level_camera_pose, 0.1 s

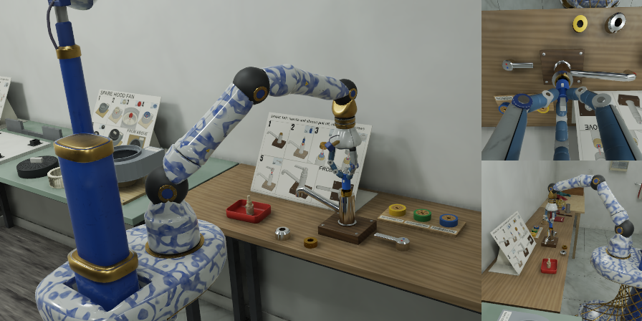R 260 685 1656, 1 100 0, -35 0 94, 12, tips 0 -13 146, 14 8 146, -11 6 147. Camera 1659, -3 35 94, 100 9 0
R565671664501600500465500594012t500500500i500500500m500500500

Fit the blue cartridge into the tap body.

R565672664501600502464499593000t500511495i485492492m514491491
